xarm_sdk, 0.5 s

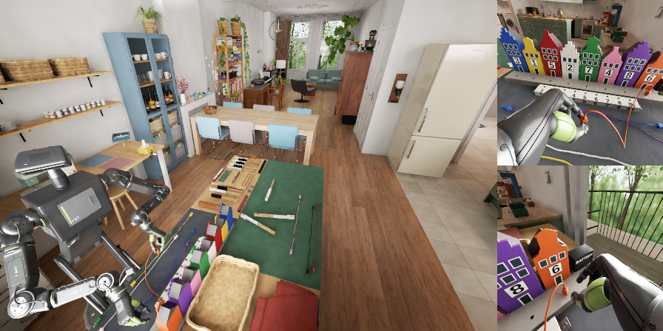R 661 -167 94, 48 36 -80, 66 -74 7, 8, tips 14 30 124, 15 64 125, 7 42 68, -10 41 62, -21 39 56. L 468 86 106, 33 -54 -78, -84 -54 1, 1, tips 15 -36 125, 16 -59 126, 7 -45 63, -10 -43 56, -22 -42 51. Base. Camera 1247 -374 1077, -37 78 -51, 91 42 -2
right.set_servo_cartesian([661.3, -167.2, 94.0, 175.1, -36.7, 44.6])
right.set_gripper_position(72)
right.move_thumb(14.2, 29.9, 124.3)
right.move_index(15.4, 63.8, 125.2)
right.move_middle(6.7, 42.3, 68.3)
right.move_ring(-9.6, 40.9, 61.8)
right.move_little(-21.2, 39.2, 56.2)
left.set_servo_cartesian([467.8, 86.4, 106.2, 179.1, -39.2, -56.7])
left.set_gripper_position(8)
left.move_thumb(15.4, -36.1, 124.6)
left.move_index(15.8, -59.4, 125.9)
left.move_middle(6.8, -44.7, 63.2)
left.move_ring(-9.8, -43.4, 56.0)
left.move_little(-21.7, -41.6, 51.3)
base.move(0.0, 0.0, 0.0)

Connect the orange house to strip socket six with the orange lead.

right.set_servo_cartesian([601.1, -194.7, 119.1, 177.5, -36.9, 56.7])
right.set_gripper_position(80)
right.move_thumb(15.2, 29.3, 124.1)
right.move_index(15.5, 63.3, 125.1)
right.move_middle(5.7, 43.1, 74.2)
right.move_ring(-9.6, 40.5, 65.1)
right.move_little(-21.3, 39.1, 59.1)
left.set_servo_cartesian([520.6, 80.6, 111.2, 179.2, -39.0, -36.8])
left.set_gripper_position(0)
left.move_thumb(17.0, -45.0, 121.4)
left.move_index(16.7, -51.1, 122.7)
left.move_middle(6.8, -44.7, 64.7)
left.move_ring(-9.8, -42.4, 57.0)
left.move_little(-21.5, -41.7, 51.7)
